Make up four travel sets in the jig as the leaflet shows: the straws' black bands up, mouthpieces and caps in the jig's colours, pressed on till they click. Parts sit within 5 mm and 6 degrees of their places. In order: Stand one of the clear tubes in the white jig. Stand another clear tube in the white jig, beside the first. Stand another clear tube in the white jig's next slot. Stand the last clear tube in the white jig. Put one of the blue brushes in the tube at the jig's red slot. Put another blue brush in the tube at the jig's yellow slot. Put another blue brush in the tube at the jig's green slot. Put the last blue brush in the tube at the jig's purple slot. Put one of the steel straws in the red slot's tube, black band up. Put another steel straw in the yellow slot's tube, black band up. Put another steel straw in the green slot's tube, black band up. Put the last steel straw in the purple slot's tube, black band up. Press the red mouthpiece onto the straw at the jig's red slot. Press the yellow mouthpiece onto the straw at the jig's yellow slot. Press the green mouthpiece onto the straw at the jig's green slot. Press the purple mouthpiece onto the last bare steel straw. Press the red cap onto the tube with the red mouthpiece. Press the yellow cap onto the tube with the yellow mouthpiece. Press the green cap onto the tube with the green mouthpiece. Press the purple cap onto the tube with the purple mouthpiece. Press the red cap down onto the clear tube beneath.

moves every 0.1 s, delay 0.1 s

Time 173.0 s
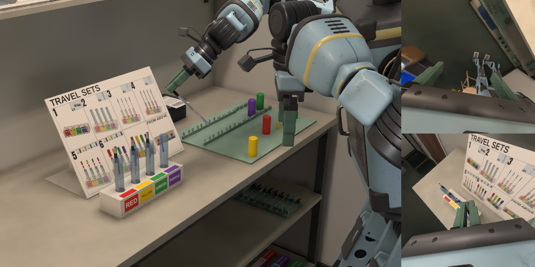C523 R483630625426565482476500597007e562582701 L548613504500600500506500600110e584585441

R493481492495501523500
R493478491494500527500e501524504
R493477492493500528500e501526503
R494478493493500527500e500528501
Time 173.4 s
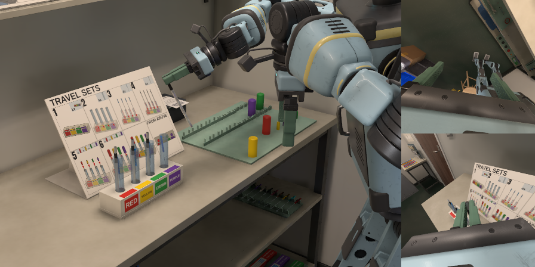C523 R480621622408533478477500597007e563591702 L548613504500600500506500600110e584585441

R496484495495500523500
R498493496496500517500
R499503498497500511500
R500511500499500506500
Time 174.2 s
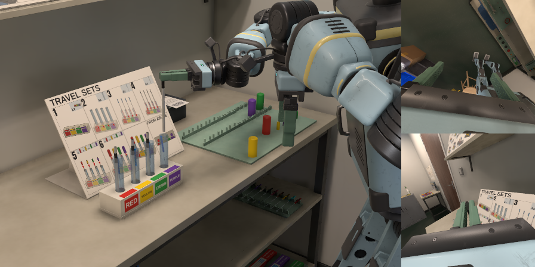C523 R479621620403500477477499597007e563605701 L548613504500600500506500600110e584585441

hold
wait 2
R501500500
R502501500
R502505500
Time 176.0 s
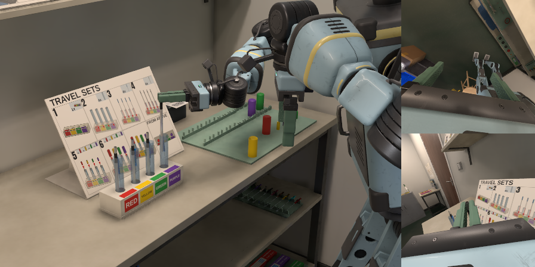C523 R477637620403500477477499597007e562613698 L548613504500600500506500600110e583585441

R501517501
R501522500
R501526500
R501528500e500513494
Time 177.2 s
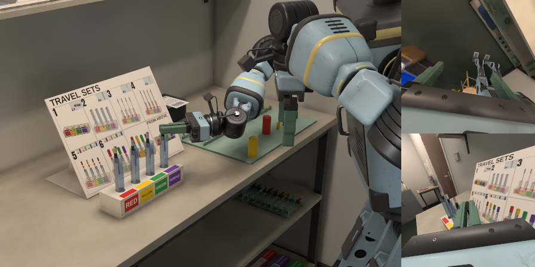C523 R477659620403500477477499597007e563625693 L548613504500600500506500600110e584585441

hold
hold
R500500500500500500523
hold
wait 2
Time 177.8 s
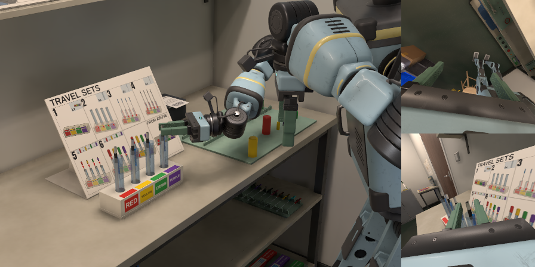C523 R477659620403500477477499597030e563625693 L548613504500600500506500600110e584585441

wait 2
R506493501
R512486504
R518483509500500498500e509487517
R524485514501500497500e513484522
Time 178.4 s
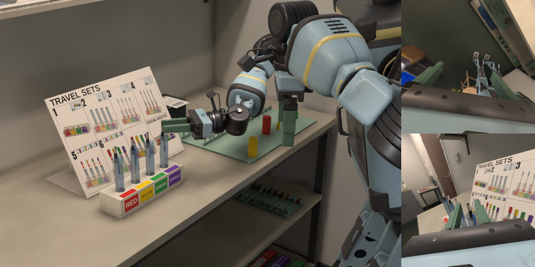C523 R481655621403500477477500597030e565622698 L548613504500600500506500600110e584585441

R531495526501500494500e524484530
R537507538502500490504e536483536
R540513544502500487500e543480537
R539515545501500485500e547478535
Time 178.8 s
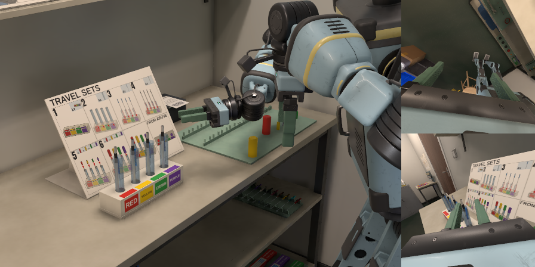C523 R496655634403513477477500597034e579614713 L548613504500600500506500600110e584584441

R539517546500501482500e550478531
R539517547499502481500e554476527
R540516546498502480500
R539515546498503479500
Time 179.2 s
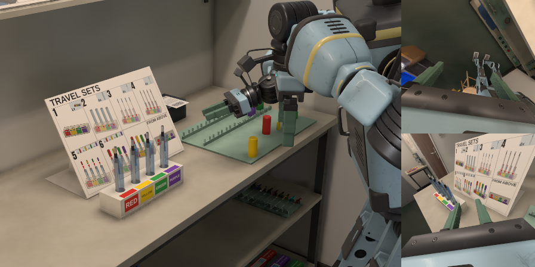C523 R513662655410538479480507598034e603604725 L548613504500600500506500600110e584584441

R537515543498503480500
R534513539499503481500
R533512538499504481500
R533511538499505482500
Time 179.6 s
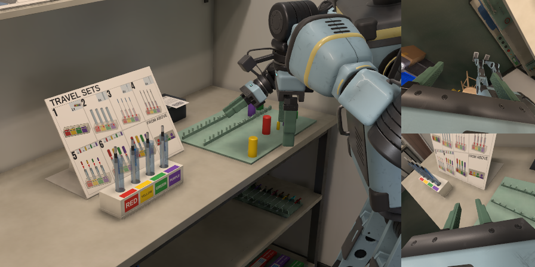C523 R529668673424563482488514598034e626597727 L548613504500600500506500600110e584585441

R534511538499505482500e530480498 Le500499500
R536511540499505481500e522472497
R540512544500506478500
R541510545500507479500
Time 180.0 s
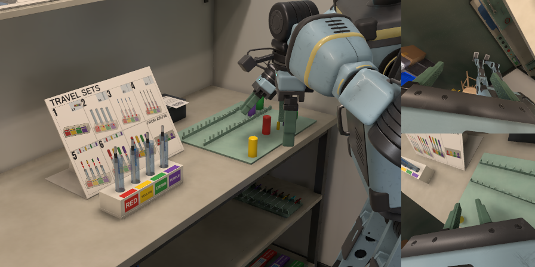C523 R545673691443581486501517598034e637587726 L548613504500600500506500600110e584584441

R542510546501507479500
R543509547501507480500
R543509547501507481500
R543509547502507482500
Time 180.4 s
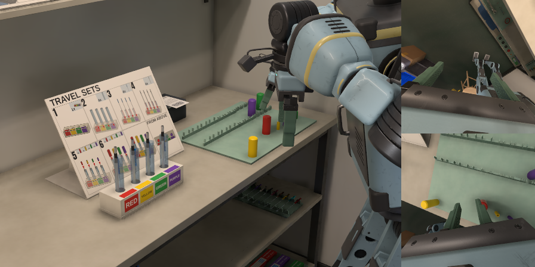C523 R563677711468594492516514598034e643579723 L548613504500600500506500600110e584584441

R543510546503506483500e506495497
R542511545503505485500e504499498
R539512542502504488500
R530513532502503491500
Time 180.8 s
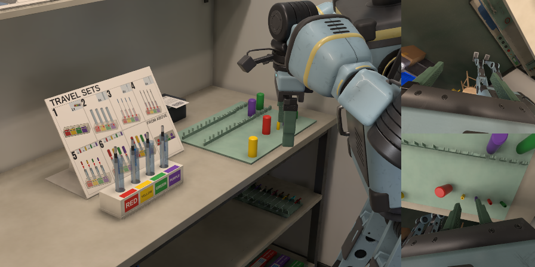C523 R582682732491600497527505596034e644577722 L548613504500600500506500600110e583585441

R518514520502501494500
R508510510
R502504503501500499500
hold
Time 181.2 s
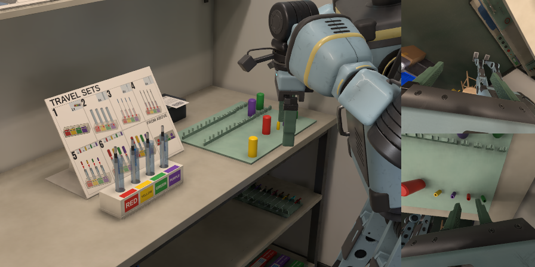C523 R589687740498600499529502596034e643578723 L548613504500600500506500600110e584585441

hold
hold
R500507500500500500494
R501514499
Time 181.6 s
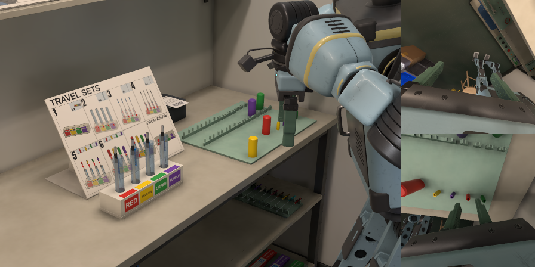C523 R589687739498600499529501596034e642579723 L548613504500600500506500600110e584585441

R501518499
R501518500
R501517500
R500515500
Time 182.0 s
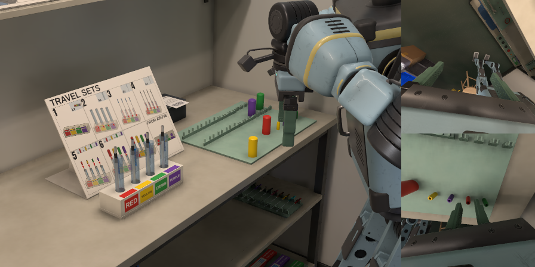C523 R589695739498600499529501596028e638583725 L548613504500600500506500600110e583585441

R500513500
R500512499
R500507500
R500502500
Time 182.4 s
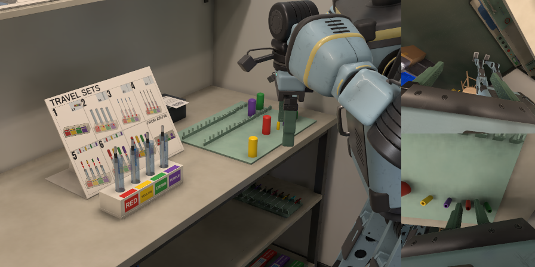C523 R589700739498600499529501596028e636585726 L548613504500600500506500600110e584585441

hold
R500499500500500500472
hold
R500500500
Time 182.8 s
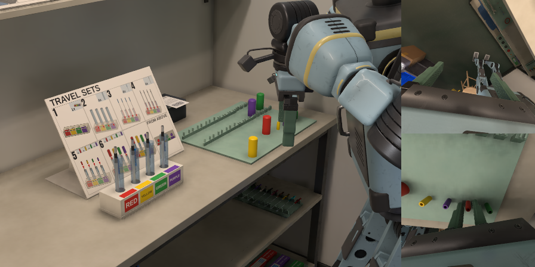C523 R589700739498600499529501596011e636585726 L548613504500600500506500600110e584585441

hold
hold
hold
R500492500
R498483498
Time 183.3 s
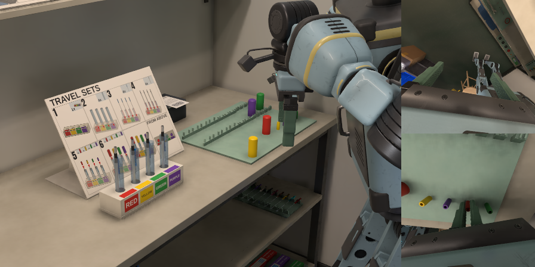C523 R589699739498600499529501596011e637584725 L548613504500600500506500600110e583585441

R491476490
R484472481
R476472471
R469474463e499503501
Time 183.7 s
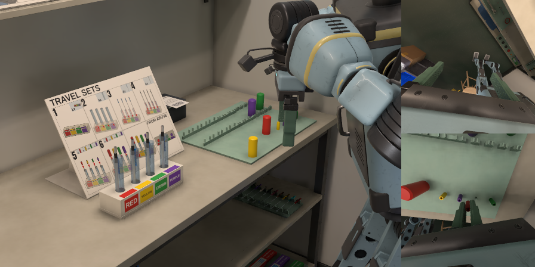C523 R582687731498600499529501596011e639580724 L548613504500600500506500600110e583585441

R465477459e493510503
R464479458
R464481457
R463481457
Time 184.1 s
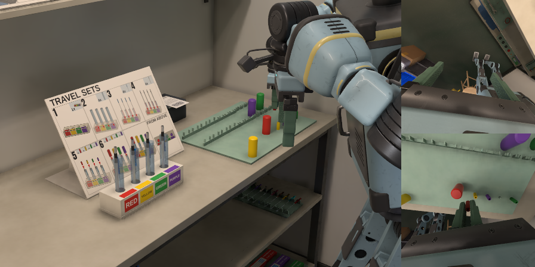C523 R567677712499600499528501596011e634586726 L548613504500600500506500600110e583585441

R464483456
R464484457
R464485457
R463485456
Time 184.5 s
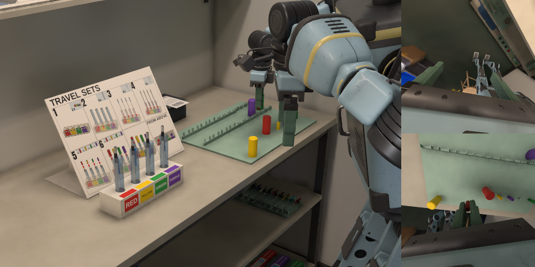C523 R551670693499600499528501596011e619597727 L548613504500600500506500600110e583584441

R462485455500501500500
R462485455e447524487
R463486456
R464487457
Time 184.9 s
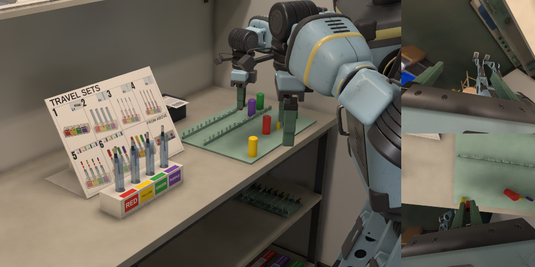C523 R534662673499600499529501596011e595608722 L548613504500600500506500600110e584584441

R464488456
R463487455
R462487455
R463488455
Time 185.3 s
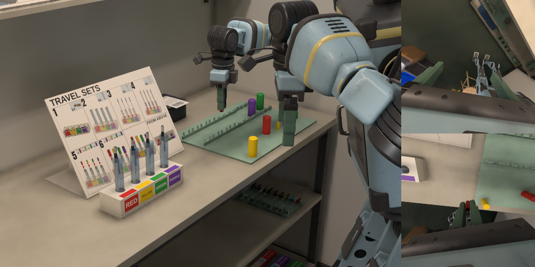C523 R518657653500600499529501596011e572614708 L548613504500600500506500600110e584584441

R463488455e456497461
R463489455
R462489455
R463490456
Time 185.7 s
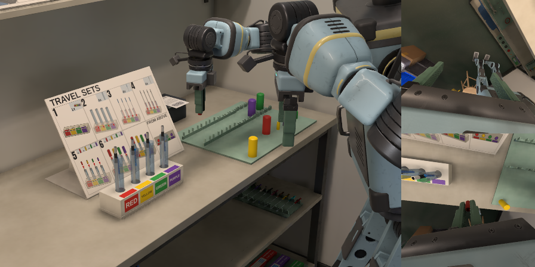C523 R501651633500600499529501596011e554613688 L548613504500600500506500600110e584584441

R463491456
R463491455
R464492456
R466495460
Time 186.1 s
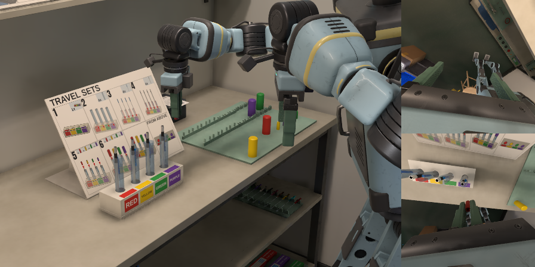C523 R485647613500600499529501596011e542608664 L548613504500600500506500600110e584584441

R473498470
R482500480
R491501491
hold
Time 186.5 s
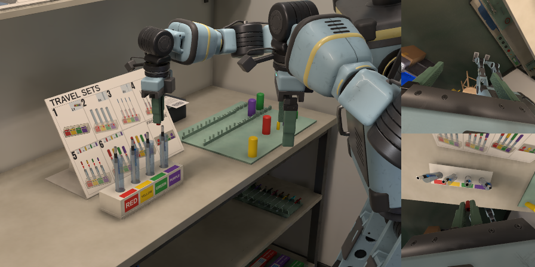C523 R477646603499600500529501596011e539604649 L548613504500600500506500600110e584584441

hold
hold
hold
hold
B506505500
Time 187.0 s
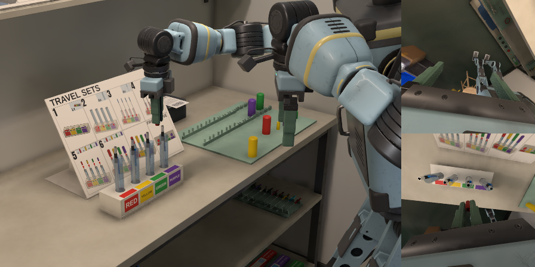C523 R477646604499600499529501596011e539604649 L548613504500600500506500600110e584584441

B515512501
B525520501
B532526501
B535529502
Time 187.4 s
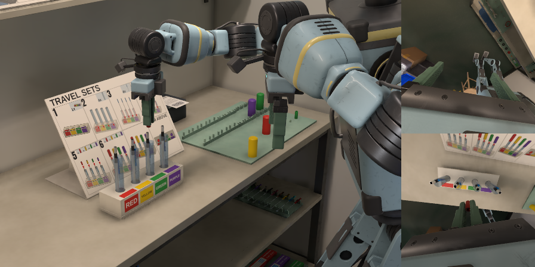C523 R467646596499600499529501596011e529604642 L538613497500600500506500600110e574584434

B535529502
B530525501
B522518501
B513510501
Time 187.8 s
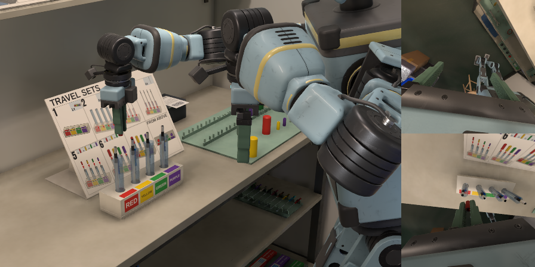C523 R452647584499600500528501596011e514604631 L524613486500600500506500600110e560584423

hold
hold
hold
hold
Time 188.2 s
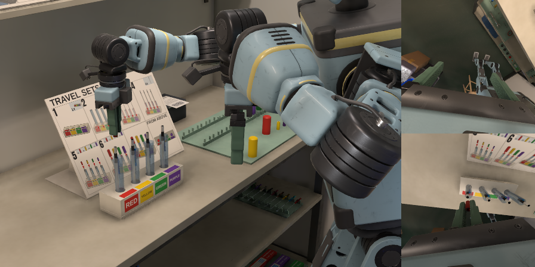C523 R452646585499600499528501596011e513604630 L524613486500600500506500600110e560584422

hold
hold
hold
hold
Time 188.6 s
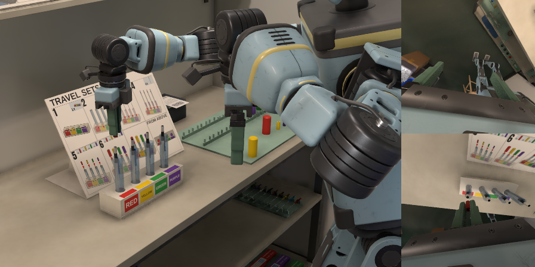C523 R451646584499600499528501596011e513604630 L524613485500600500506500600110e559584422

hold
hold
hold
hold
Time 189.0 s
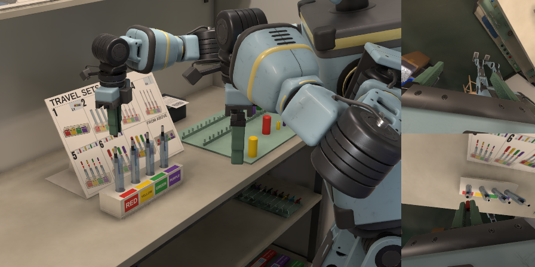C523 R452646584499600499528501596011e513604630 L524613485500600500506500600110e559584422

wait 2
R499507500
R498513500
R498514499
R499511500
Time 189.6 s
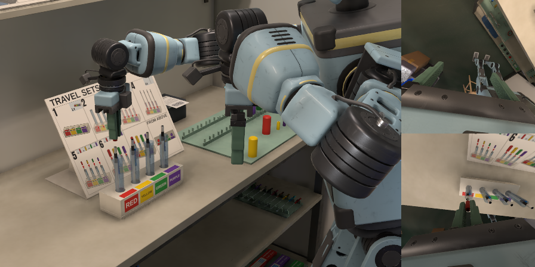C523 R451651584499600499528501596011e514606629 L524613485500600500506500600110e559584422

R500509500
R500508500
R500506500
R500505500
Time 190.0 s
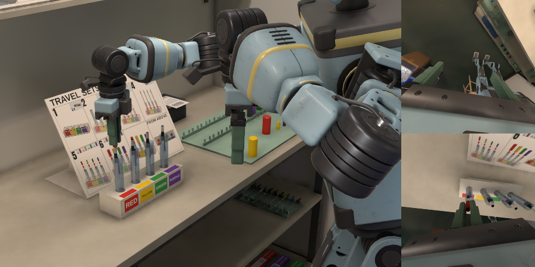C523 R451654584499600499528501596011e514608629 L524613485500600500506500600110e559584422

hold
hold
R500501500
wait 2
R500503500
R500506500
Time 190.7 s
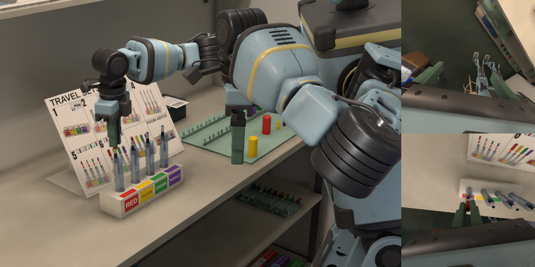C523 R451655584499600499528501596011e514608629 L524613485500600500506500600110e559584422

R500508500
R500509500
R500510501
R500511501
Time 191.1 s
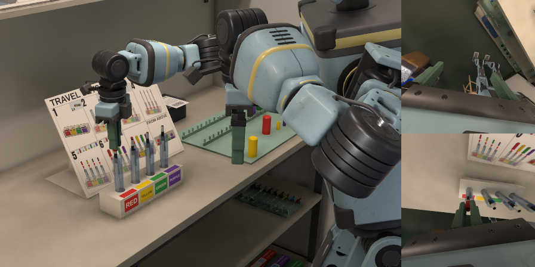C523 R451657584499600499528501596011e514609629 L524613485500600500506500600110e559584422

hold
hold
R500504501
R501501501
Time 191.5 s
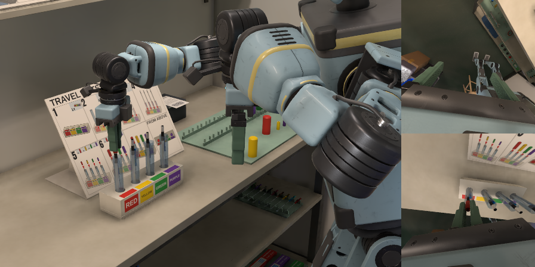C523 R451658584499600499528501596011e514610629 L524613485500600500506500600110e559584422

R502498501
R502496501
R501496500
hold
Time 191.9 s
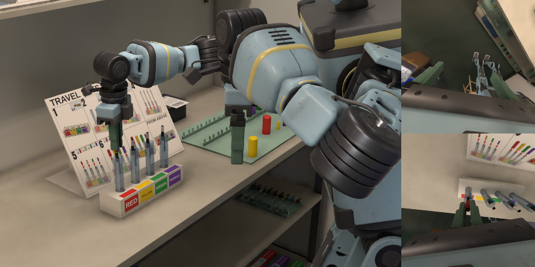C523 R452657584499600499528501596011e514610630 L524613486500600500506500600110e559584422

hold
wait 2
R500502500
R500504501500500500523
hold
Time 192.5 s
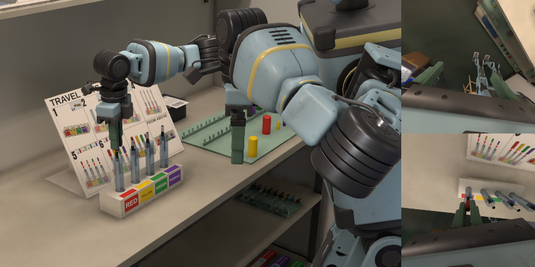C523 R452657584499600499528501596011e514610630 L524613485500600500506500600110e559584422

hold
hold
hold
hold
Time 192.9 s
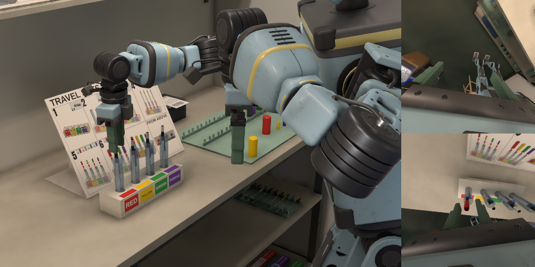C523 R451657584499600499528501596034e514610630 L524613485500600500506500600110e559584422

hold
hold
R500491500
R500482501
R504476506
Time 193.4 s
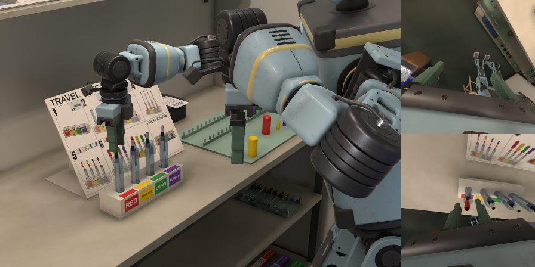C523 R451655584499600499528501596034e514608631 L524613485500600500506500600110e559584422

R512475514
R522478528e506497542
R531482540e512498556
R536485547e517493562
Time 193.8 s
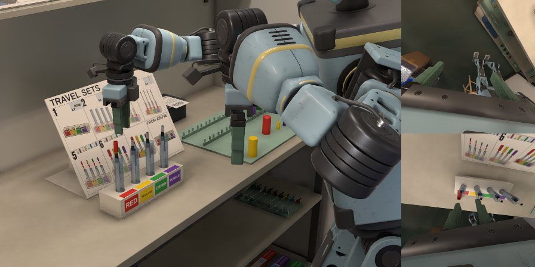C523 R459645593498600499528501596034e517606648 L524613485500600500506500600110e560584422

R538487547e522486562
R539489546e526488557
R539491546e530494551
R539492547
